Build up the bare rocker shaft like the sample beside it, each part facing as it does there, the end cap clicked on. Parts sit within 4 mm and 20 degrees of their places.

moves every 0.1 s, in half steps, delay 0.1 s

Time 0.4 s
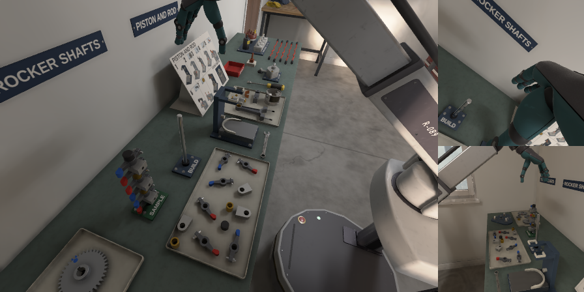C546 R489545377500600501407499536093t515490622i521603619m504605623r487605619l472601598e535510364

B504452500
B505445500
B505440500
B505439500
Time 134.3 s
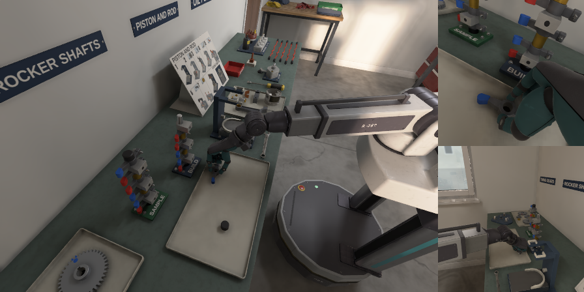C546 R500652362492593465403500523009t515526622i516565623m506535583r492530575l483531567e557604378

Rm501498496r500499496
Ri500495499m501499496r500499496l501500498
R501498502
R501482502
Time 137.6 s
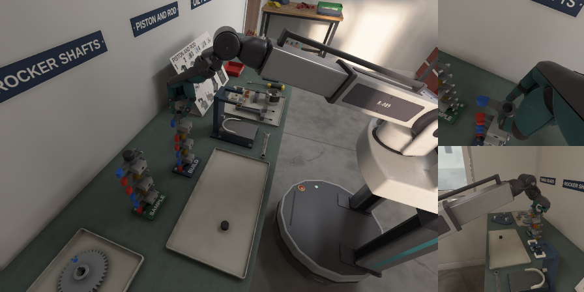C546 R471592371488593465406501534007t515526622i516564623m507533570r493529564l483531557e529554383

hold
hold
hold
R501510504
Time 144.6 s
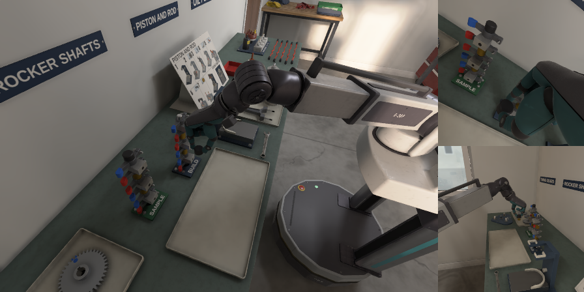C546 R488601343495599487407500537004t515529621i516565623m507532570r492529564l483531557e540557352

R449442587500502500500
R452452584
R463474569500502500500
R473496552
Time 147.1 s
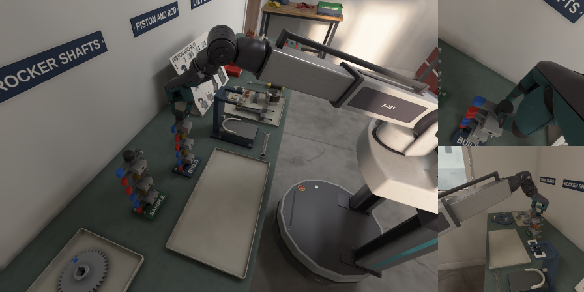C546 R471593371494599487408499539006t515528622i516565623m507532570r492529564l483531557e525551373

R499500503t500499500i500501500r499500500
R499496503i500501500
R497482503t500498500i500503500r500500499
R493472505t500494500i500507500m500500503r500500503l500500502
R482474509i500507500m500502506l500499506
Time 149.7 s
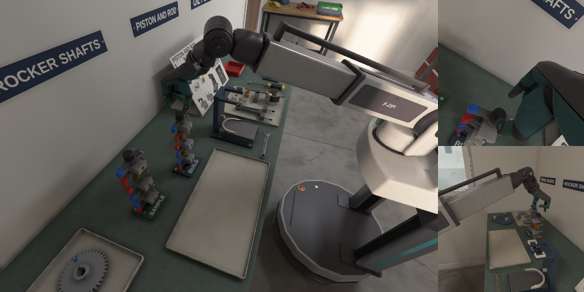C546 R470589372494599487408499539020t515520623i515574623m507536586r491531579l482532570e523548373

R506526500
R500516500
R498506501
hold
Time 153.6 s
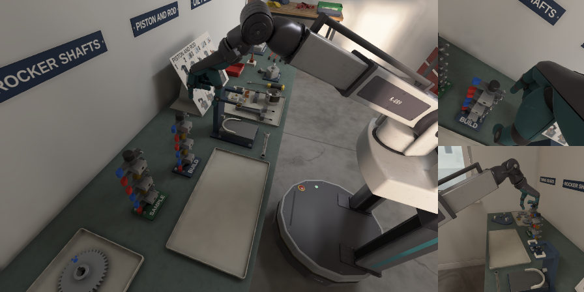C546 R492579372493599487408499539034t515511622i515585622m506536586r491531577l482531567e546541374

R602464509
R578472508l500501501
R552482505
R524492506
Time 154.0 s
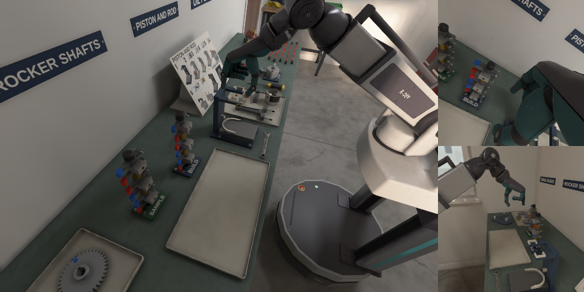C546 R514571373493599487408499539035t515510622i515585622m506536586r491531578l482532570e566536375

R506496504
hold
hold
hold
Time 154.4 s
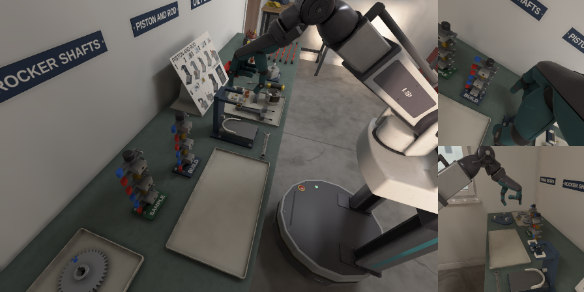C546 R517570373494599487408499539035t515510622i515585622m506536586r491531578l482532570e569535375

hold
R498502505
hold
hold
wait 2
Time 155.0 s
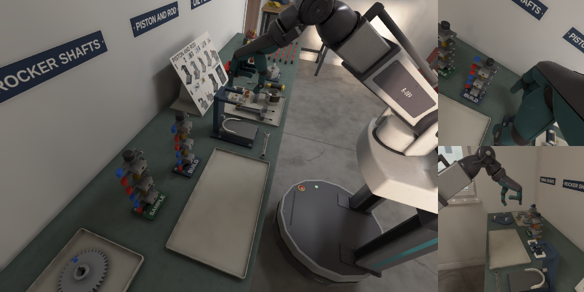C546 R517571374494599487408500539035t515510622i515585622m506536586r491531578l482532570e569535375

hold
hold
hold
hold
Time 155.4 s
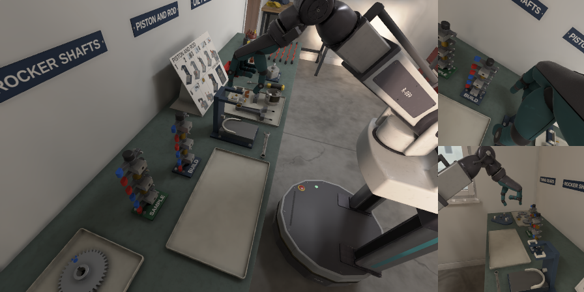C546 R517571374494599487408499539035t515510622i515585622m506536586r491531578l482532570e569535375

hold
hold
hold
hold
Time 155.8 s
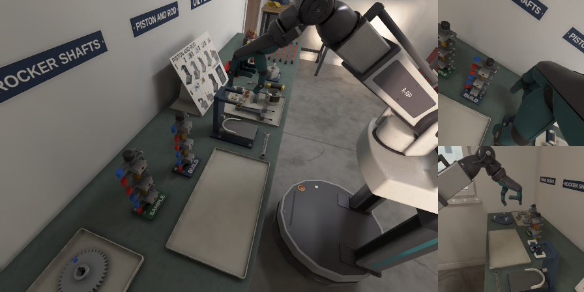C546 R517571374494599487408499539035t515510622i515585622m506536586r491531578l482532570e569535375

done
